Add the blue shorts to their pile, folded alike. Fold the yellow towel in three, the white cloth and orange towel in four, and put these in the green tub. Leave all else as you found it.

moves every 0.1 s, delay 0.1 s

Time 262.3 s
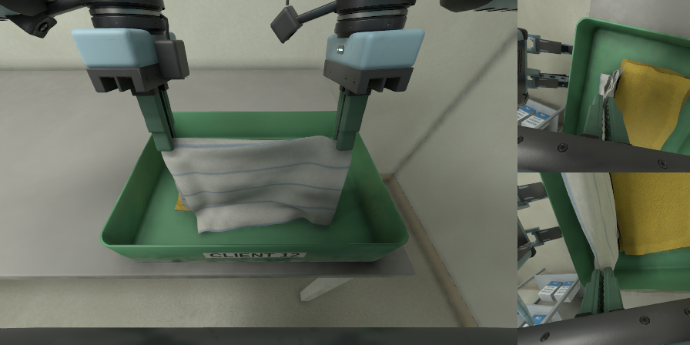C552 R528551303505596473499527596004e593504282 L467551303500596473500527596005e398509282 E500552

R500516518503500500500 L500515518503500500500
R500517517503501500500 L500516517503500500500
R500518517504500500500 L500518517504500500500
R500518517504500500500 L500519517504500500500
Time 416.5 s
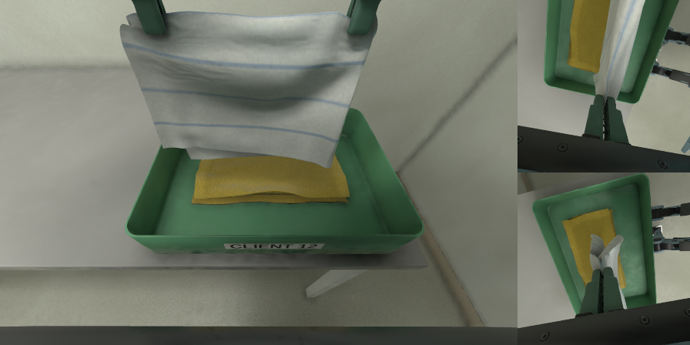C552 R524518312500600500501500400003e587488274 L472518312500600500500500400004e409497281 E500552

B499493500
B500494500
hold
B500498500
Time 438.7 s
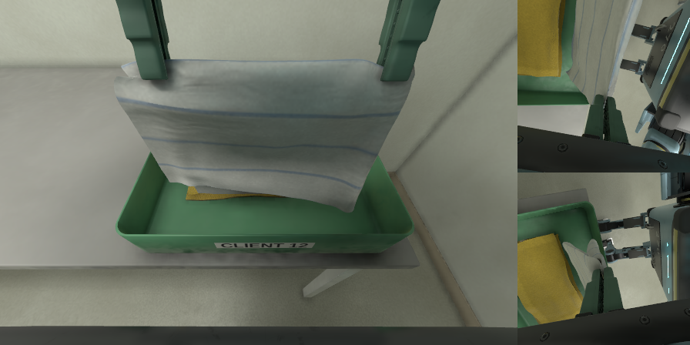C552 R529522294500592461500461408003e591495277 L476522294500592461500461408004e410499283 E500552

hold
hold
hold
hold
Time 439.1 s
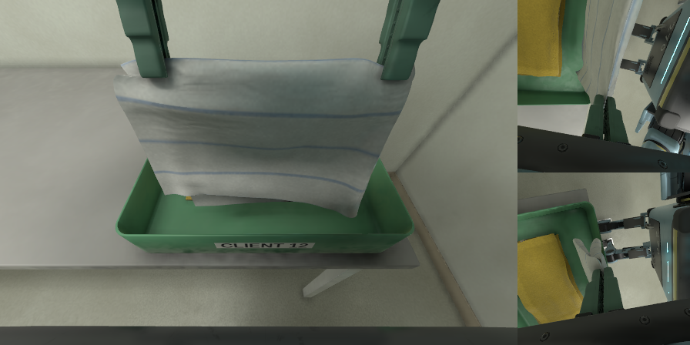C552 R529522294500592461500461408003e591495277 L475522294500592461500461408004e410499283 E500552

B499500500
B490500500
B475500500
B461500500
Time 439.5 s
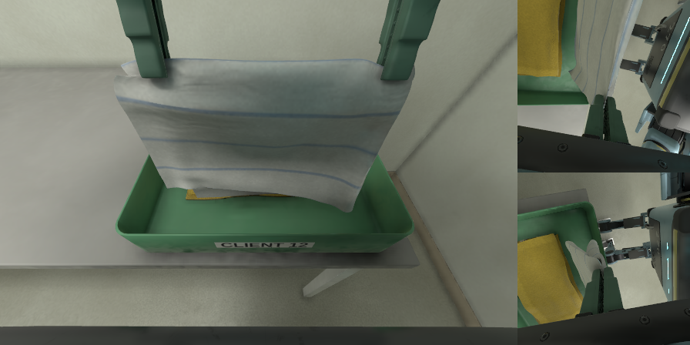C552 R529522294500592461500461408003e591494274 L475522294500592461500461408004e410499279 E500552

B455500500
B460500500
B474500500
hold
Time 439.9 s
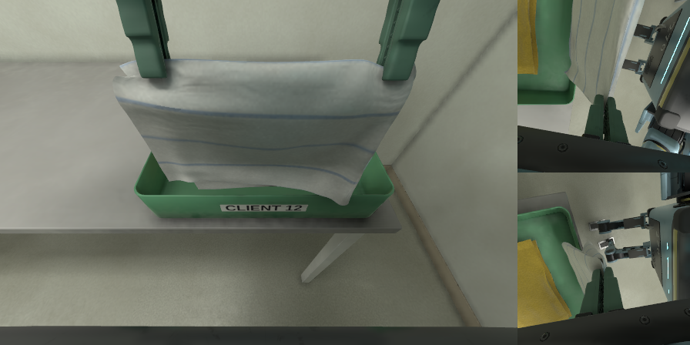C551 R528522294500592462500462408003e591495278 L476522294500592462500462408004e410499284 E500552

hold
hold
hold
hold
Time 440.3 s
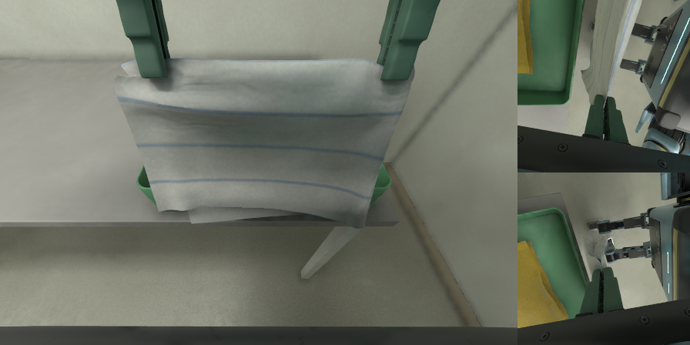C552 R529522294500592461500461408003e591495277 L475522294500592461500461408004e410499282 E500552

hold
hold
hold
hold
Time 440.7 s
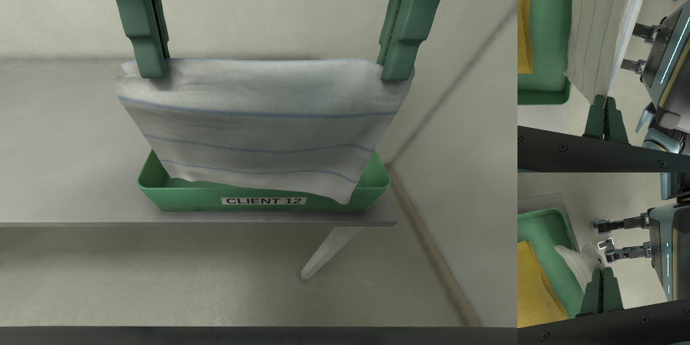C552 R529522294500592461500461408003e591495277 L475522294500592461500461408004e410499282 E500552

hold
hold
hold
hold
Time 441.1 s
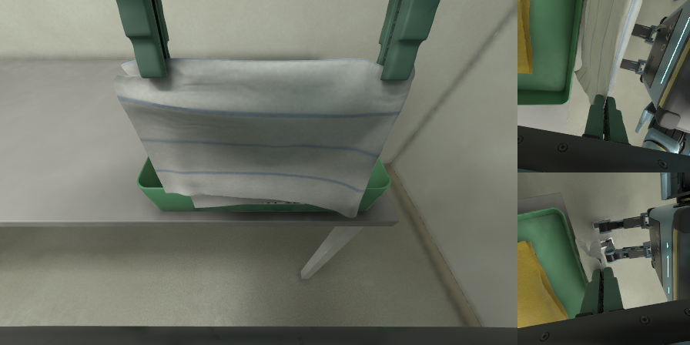C552 R529522294500592461500461408003e591495277 L475522294500592461500461408004e410499283 E500552

hold
hold
hold
hold
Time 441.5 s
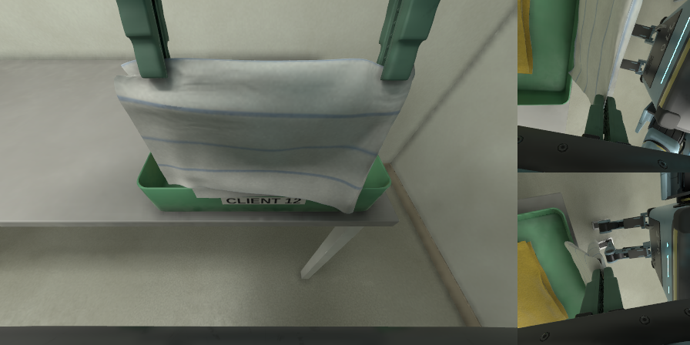C552 R529522294500592461500461408003e591495277 L475522294500592461500461408004e410499283 E500552

hold
hold
hold
hold
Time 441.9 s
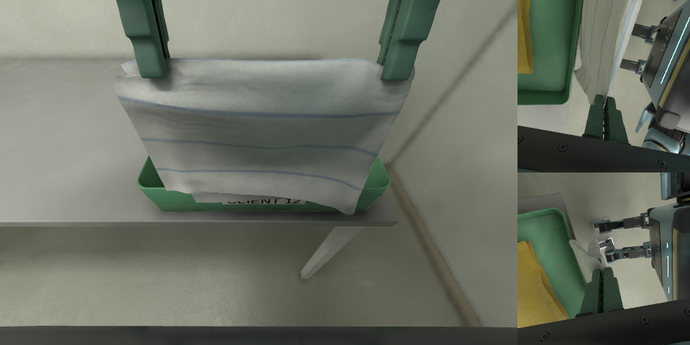C552 R529522294500592461500461408003e591495277 L475522294500592461500461408004e410499283 E500552

hold
hold
hold
hold
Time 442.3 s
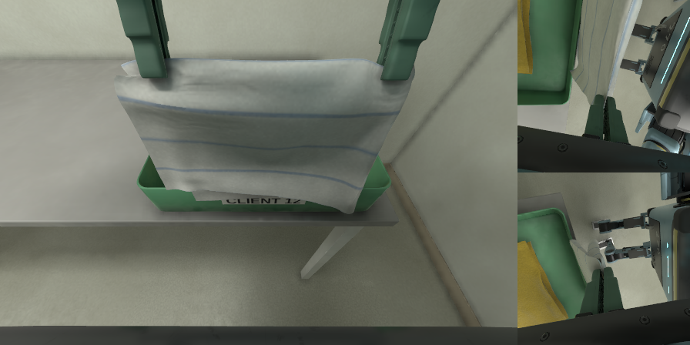C552 R529522294500592461500461408003e591495277 L475522294500592461500461408004e410499283 E500552

hold
hold
hold
hold
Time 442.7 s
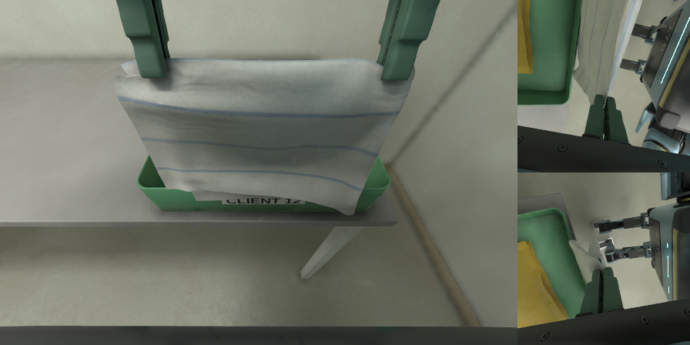C552 R529522294500592461500461408003e591495277 L475522294500592461500461408004e410499283 E500552

hold
hold
hold
hold
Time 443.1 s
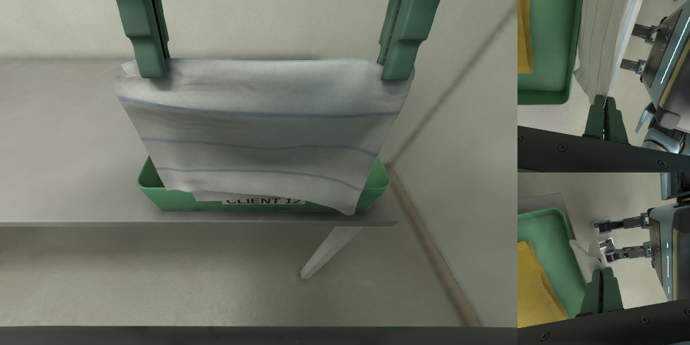C552 R529522294500592461500461408003e591495277 L475522294500592461500461408004e410499283 E500552

hold
hold
hold
hold
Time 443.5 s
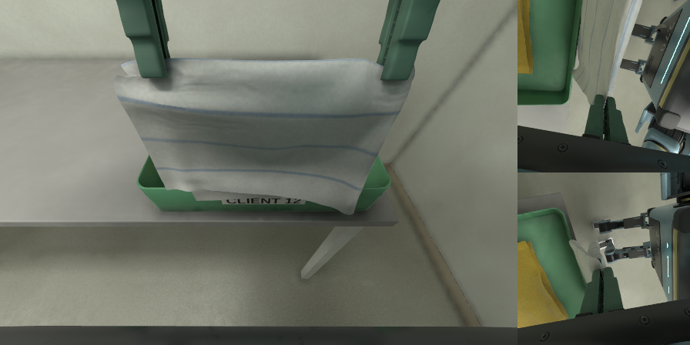C552 R529522294500592461500461408003e591495277 L475522294500592461500461408004e410499283 E500552

hold
hold
hold
R500500499 L500500499
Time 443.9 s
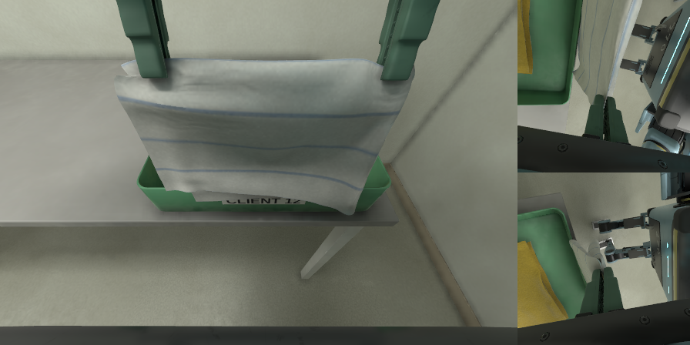C552 R529522294500592461500461408003e591495277 L475522294500592461500461408004e410499283 E500552

R500502492 L500502491
R500504484499500500500 L500504484499500500500
R501508481 L500509481
R501514484499500500500 L501515484499500500500
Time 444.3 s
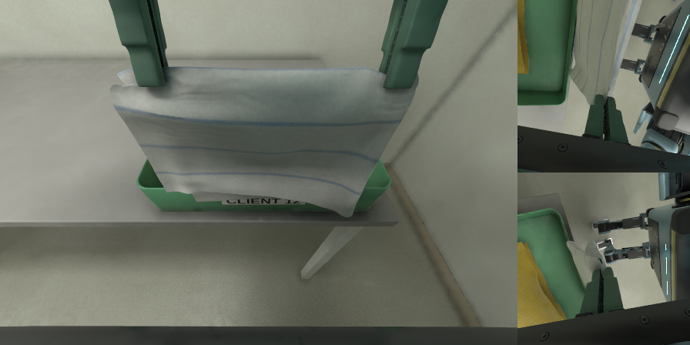C552 R529524289500592461500461408003e594495276 L475524289500592461500461408004e408499282 E500552

R500523490 L501524490
R500531496501499500500 L500531496501500500500
R500531500 L500531499e492511502
R500527501502500500500 L500526501502500500500
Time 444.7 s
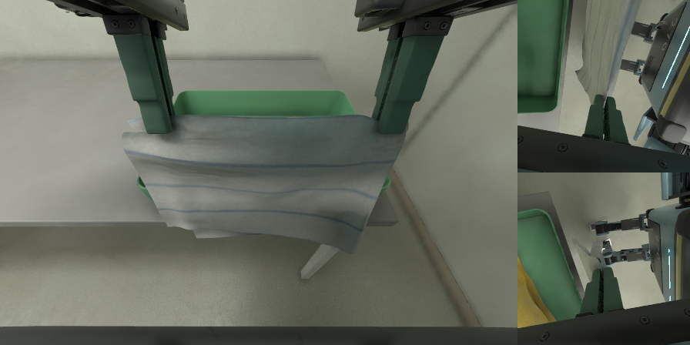C552 R529534286500592461500461408003e598499276 L476534286500592461500461408004e404504283 E500552

R500517507503501500500 L500517508503500500500
R500508515504500500500 L500509515504500500500
R500504526505500500500 L500504526505500500500
R500503534505500500500 L499503534505500500500
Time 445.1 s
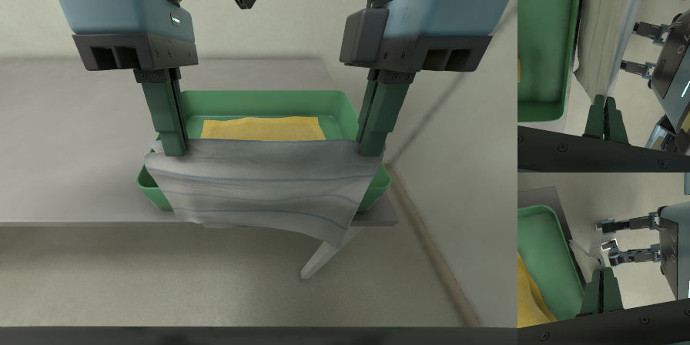C552 R529541290500594465500465406003e597501278 L476541290500594466500466406004e404506284 E500552

R499503536505500500500 L500503536505500500500
R499504535505500500500 L500504535505500500500e510499504
R500506532506500500500 L500506532506500500500
R500508530507500500500 L500508530507500500500
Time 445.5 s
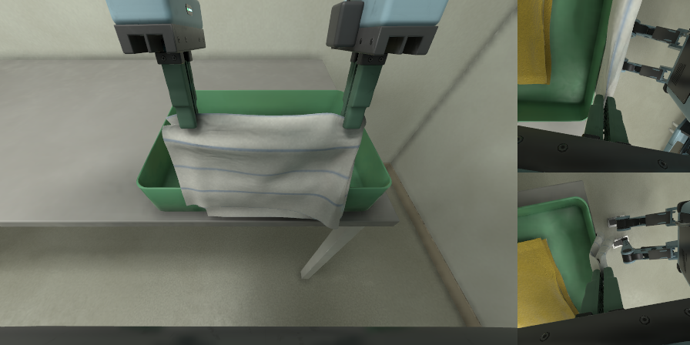C552 R529543305500596472500472404003e593503281 L476543305500596472500472404004e408507286 E500552

R500511529507500500500 L499511529507500500500
R500512528507500500500 L500512529507500500500
R500514527507500500500 L500514528507500500500
R500514526506500500500 L500514526507500500500
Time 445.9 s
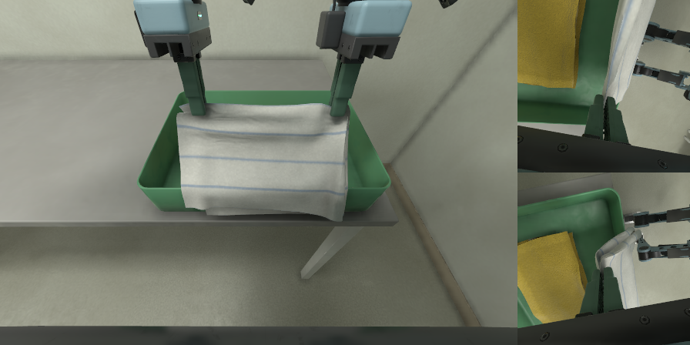C552 R529548319500599483500483401003e590505284 L476548319500599483500483401004e411510288 E500552

R499516525506500500500 L500515525506500500500
R499517524506500500500 L500517524506500500500
R500519522505500500500 L500520521505500500500
R500521520504500500500e496507504 L500521520504500500500
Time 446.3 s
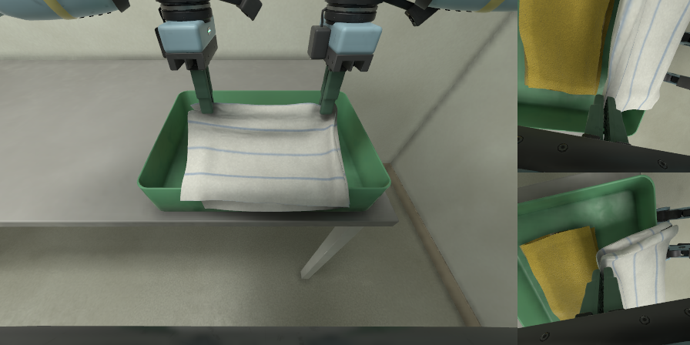C552 R529554328500600490500490400003e588509286 L476554328500600490500490400004e413513290 E500552

R500523518504500501500 L500523519504499500500
R500524518504500500500 L500524519504499500500e503507503
R500524519504500500500 L500525518504500500500e503507503
R499524519504500500500 L500524519504500500500e504511504
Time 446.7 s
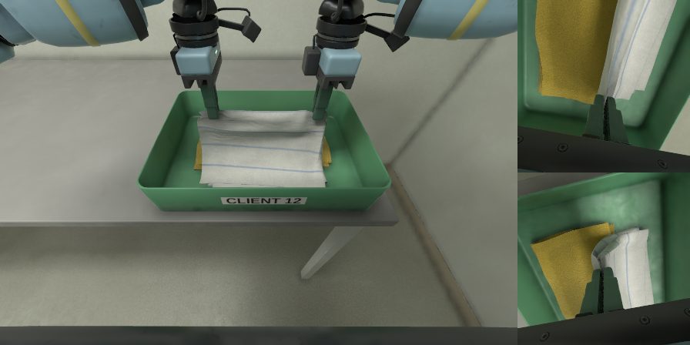C552 R529566338500600496500496400003e586513288 L476566337500600496500496400004e414517292 E500552

R500523520504500500500 L500522521504500500500
R500519522504500500500 L500519522503500500500
R500518523503500500500 L500518522503500500500
R500517523503500500500 L500518523503500500500
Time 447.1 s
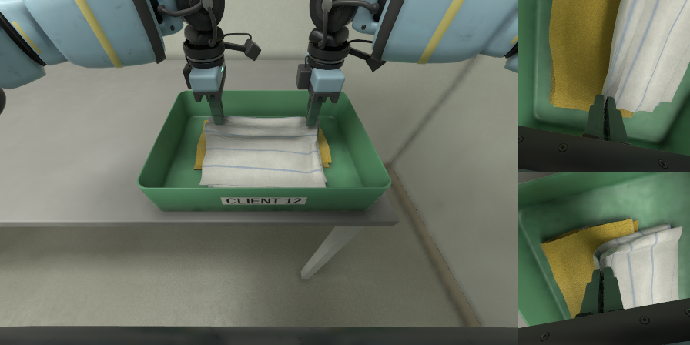C552 R529574346500600501500501400003e582518291 L476574345500600500500500400004e418522294 E500552

R500517524 L499516525503500500500
R500516526503500500500 L499516526503500500500
R500515527503500500500 L500515527503500500500
R500514526503500500500 L500514526
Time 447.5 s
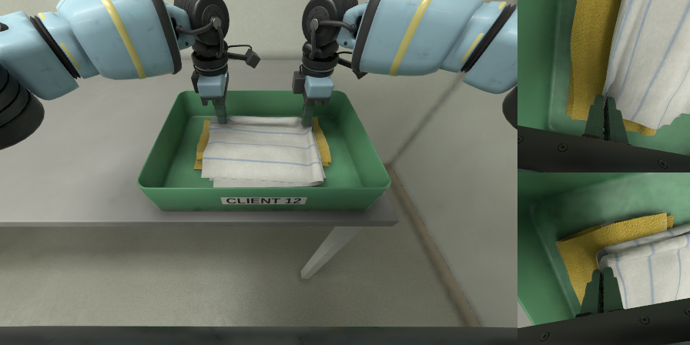C552 R529582358500600504500504400003e575524294 L476582358500600505500505400004e425527296 E500552

R500511521 L500510521502500500500
R500507515502500500500 L500507515502500500500
R500503507 L500503508
R500502502 L500501503
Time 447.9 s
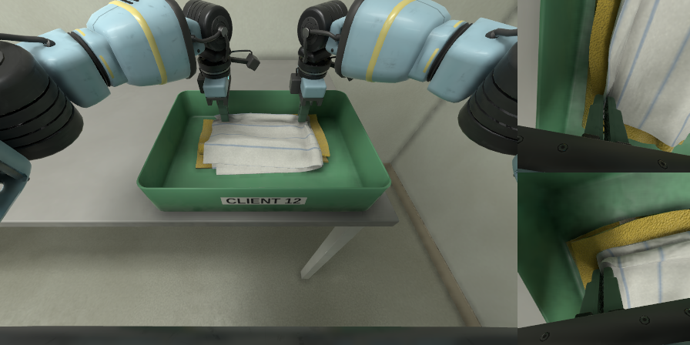C552 R529585364500600506500506400003e570527295 L476585364500600506500506400004e431530297 E500552

L500500501501500500500
hold
hold
hold
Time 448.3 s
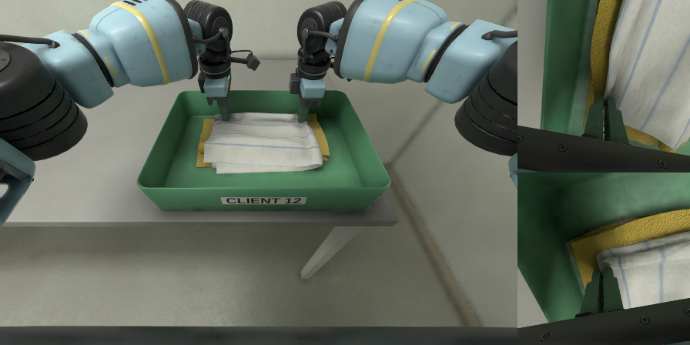C552 R529585364500600507501507400003e570527296 L476585364500600507500507400004e431530297 E500552

hold
hold
hold
hold
hold
L500501500
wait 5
R500494496 L500494495499500500500
R500486490499500500500 L500486489
R500478482498500500500 L500477482498500500500
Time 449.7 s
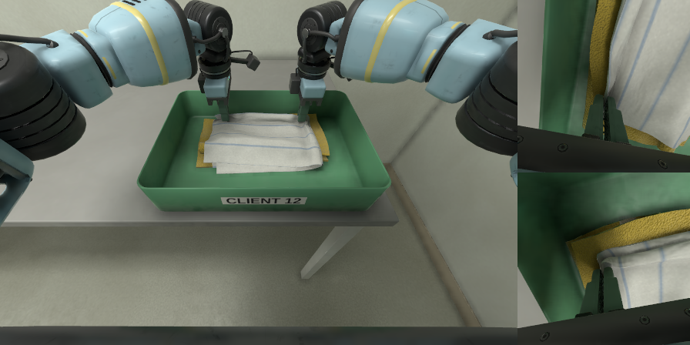C552 R529583363500600507501507400003e572525295 L476583363500600506500506400004e429528296 E500552

R500473477497500500500 L500473477497500500500
R500472475497500500500 L500473475497500500500
R500473475497500500500 L501473475497500500500
R501474474497500500500 L501474474497500500500
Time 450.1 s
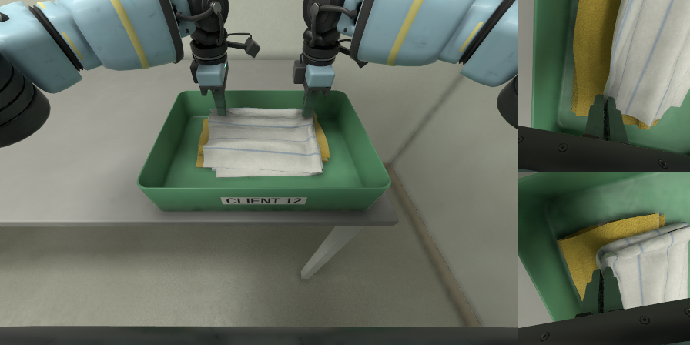C552 R529572353500600503501503400003e579518292 L476572353500600503500503400004e422522294 E500552

R500474474496500500500 L500474473496500500500
R500474473496500500500 L500474473496500500500
R500475473495500500500 L500475473495500500500e491484493
R500476472495500500500e509484491 L500476471495500500500
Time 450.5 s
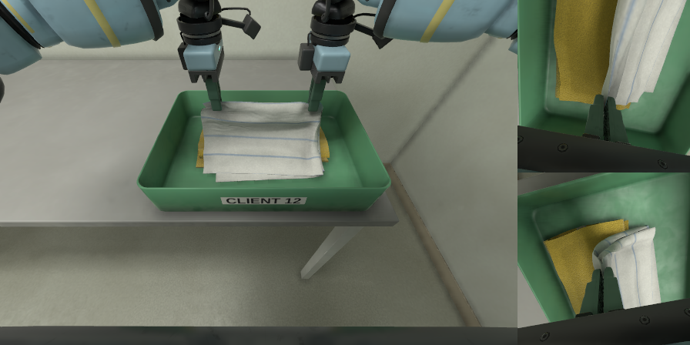C552 R529561342500600498500498400003e584512289 L476561342500600498500498400004e417515292 E500552

R500476471495500500500 L500476471495500500500
R501478470495500500500 L500478470495500500500
R501481469494500500500 L500481469494500500500
R500484466494500500500 L500484465494500500500
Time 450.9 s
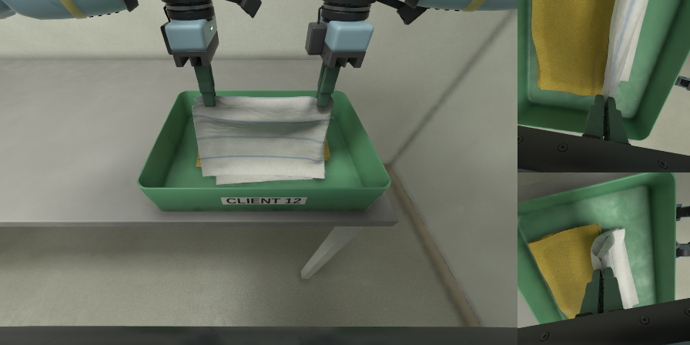C552 R529550328500599490500490401003e588506285 L475550328500600490500490400004e413510289 E500552

R500485462494500500500 L501486462494500500500
R500486463494500500500 L500486463494500500500
R500485468494500500500 L501485468494501500500
R500480478495500500500 L500480478495501500500e499489495
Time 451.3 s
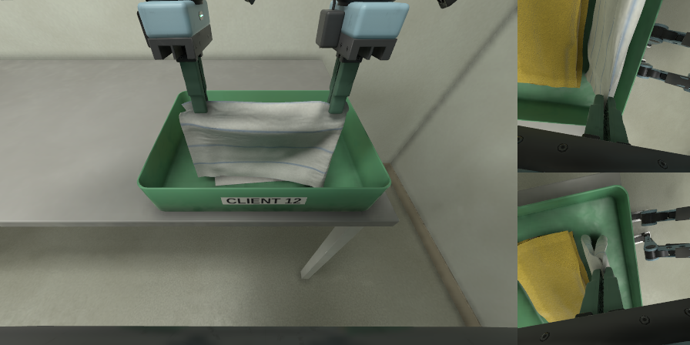C552 R529544312500598482500482402003e592503282 L476544313500598482500482402004e409508287 E500552

R500475487 L500474487497500500500e503485494
R500474494 L500474493
R500479497499500500500 L500480497
R500488499 L500489500
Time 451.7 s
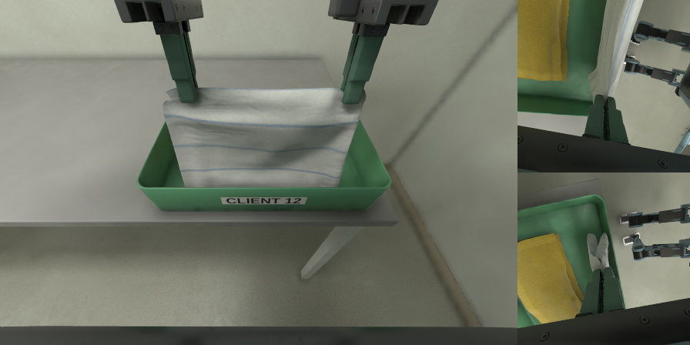C552 R529534309500598480500480402003e591499280 L476534309500598480500480402004e410502285 E500552

L500496500
hold
L500500500
hold
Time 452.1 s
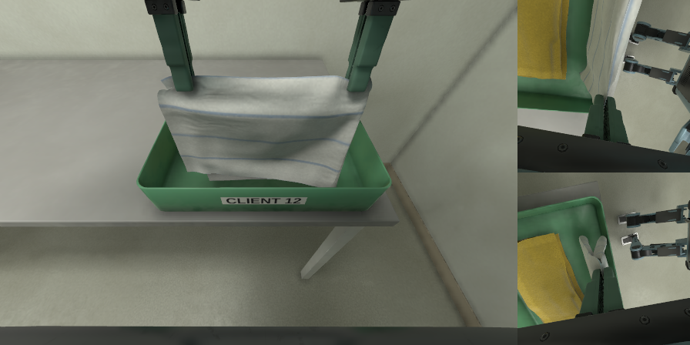C552 R529532309500598479500479402003e591498279 L476532309500598480500480402004e410502284 E500552

hold
hold
L500501501
hold
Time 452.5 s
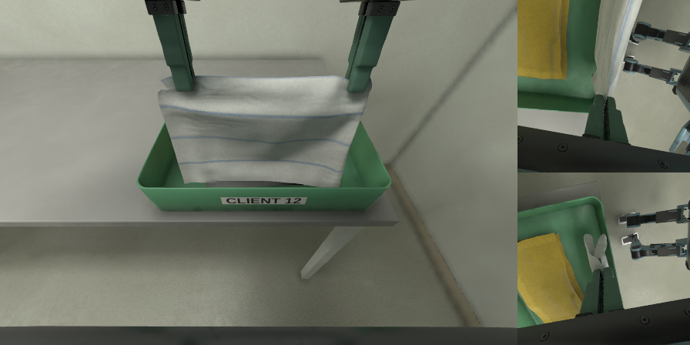C552 R529533309500598479500479402003e591498279 L476533309500598480500480402004e410502284 E500552

hold
hold
hold
hold
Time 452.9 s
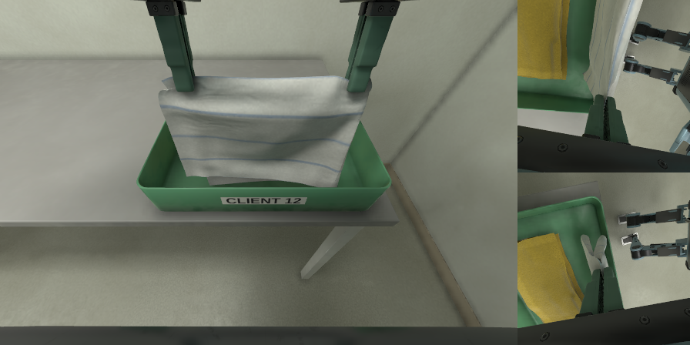C552 R529533309500598479500479402003e591498279 L476533309500598480500480402004e410502284 E500552

hold
hold
hold
hold
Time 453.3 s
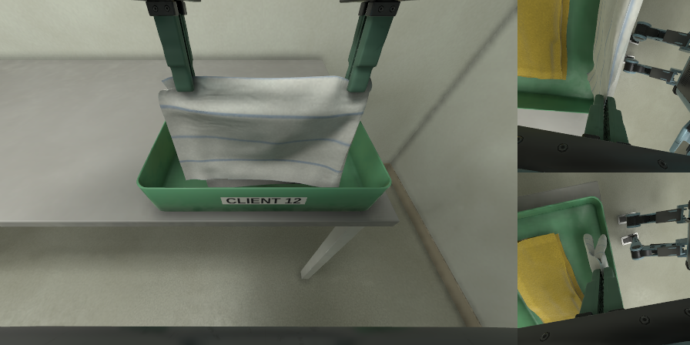C552 R529533309500598479500479402003e591498279 L476533309500598480500480402004e410502284 E500552

hold
hold
hold
hold
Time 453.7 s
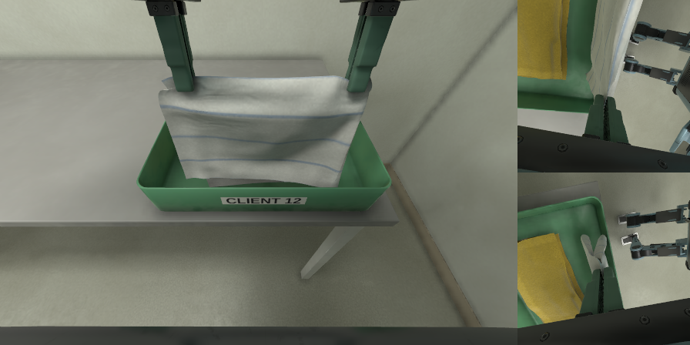C552 R529533309500598479500479402003e591498279 L476533309500598480500480402004e410502284 E500552

hold
hold
hold
hold
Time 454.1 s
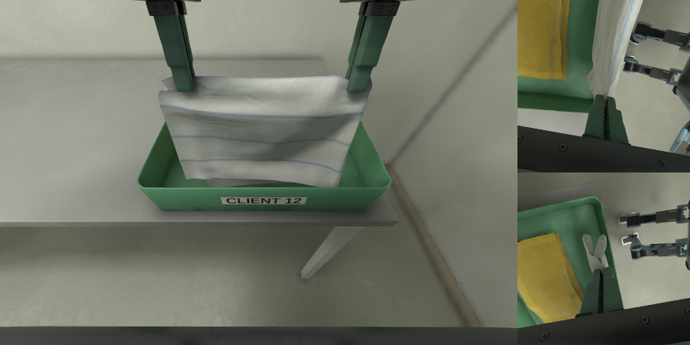C552 R529533309500598479500479402003e591498279 L476533309500598480500480402004e410502284 E500552

hold
hold
hold
hold
